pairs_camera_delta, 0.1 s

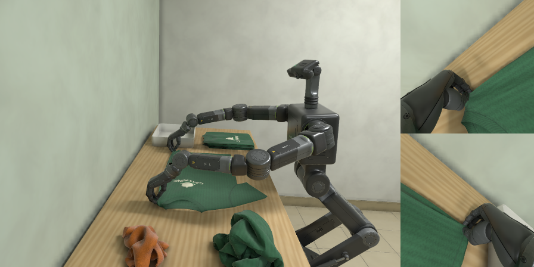R -165 103 1892, -5 96 29, -100 -6 3, 0, tips 16 46 121, 21 61 125, 4 59 125, -12 56 122, -28 58 109. L -185 282 1300, -5 96 28, 100 6 -3, 0, tips 11 -51 119, 21 -56 126, 2 -59 126, -12 -52 122, -28 -54 109. Base. Camera 678, 5 -96 -29

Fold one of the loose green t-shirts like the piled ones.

R: position x=-3 y=-1 z=+0 grip=+17 thumb thumb_x=-1 thumb_y=-19 thumb_z=+3 index index_x=+0 index_y=+5 index_z=+0 middle middle_x=+0 middle_y=+7 middle_z=+0 ring ring_x=+0 ring_y=+9 ring_z=+0 little little_x=+0 little_y=+8 little_z=+0 | L: position x=-2 y=+0 z=-1 rotation rx=+0.0 ry=-0.1 rz=+0.0 grip=+13 thumb thumb_x=+5 thumb_y=+23 thumb_z=+6 index index_x=+0 index_y=-8 index_z=+0 middle middle_x=+2 middle_y=-5 middle_z=-1 ring ring_x=+0 ring_y=-11 ring_z=+0 little little_x=+0 little_y=-10 little_z=+0 | base forward=+0 left=+0 turn_left=+0.0
